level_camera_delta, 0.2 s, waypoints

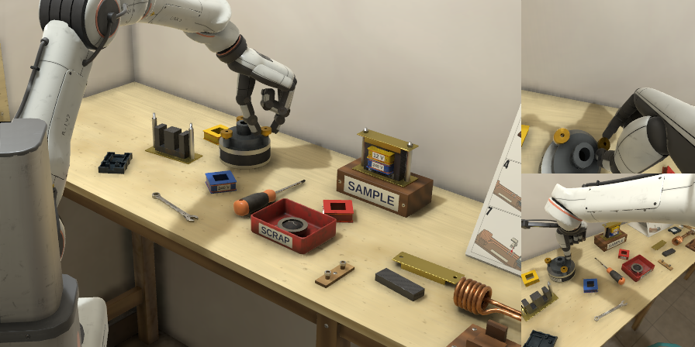R 15 712 1717, 0 100 1, 95 0 32, 8, tips 21 45 176, 23 87 178, 10 64 89, -15 61 80, -31 59 72. Base. Camera 799, 0 43 90, 100 -1 0

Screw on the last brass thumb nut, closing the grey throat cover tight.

R499499500499500500492t501511498i501487497m500499501r500501500l501500501 B500500500
